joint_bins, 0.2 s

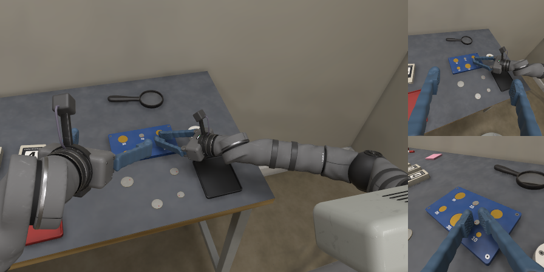R joints 58 23 -80 83 26 -25 -129, 703 64 39, 67 63 -38, 69 -73 0, 9. L joints 42 68 -7 143 -128 93 7, 452 235 344, 71 -42 -56, -49 -87 5, 124. Camera -3 270 854, 61 -30 -73, -34 -93 10

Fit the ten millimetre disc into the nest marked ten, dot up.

126 129 129 129 126 129 128 18 128 128 128 128 128 128 128 255
